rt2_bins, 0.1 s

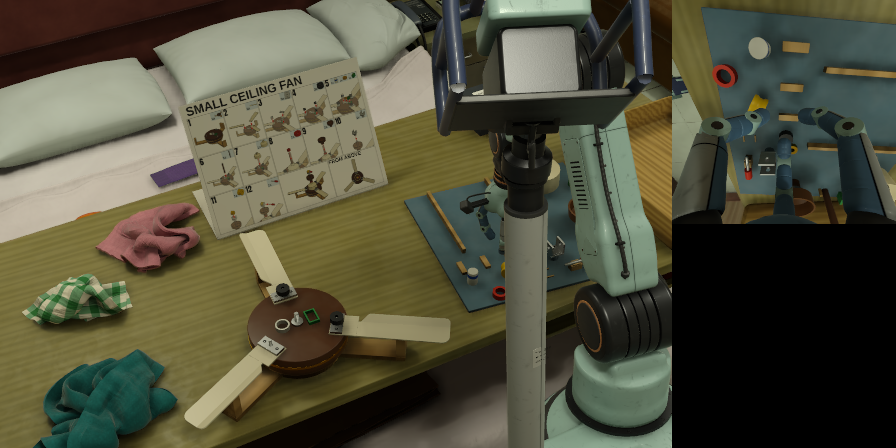R 403 -80 74, 0 0 -100, 83 -56 0, 38, tips 0 -27 147, 23 14 147, -23 14 146. Base. Camera -707 728 1290, 70 -28 -65, -42 -91 -6

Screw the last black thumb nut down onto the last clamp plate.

0 127 120 126 129 128 131 186 128 128 128 128 128 128 128 128 128 128 128 128
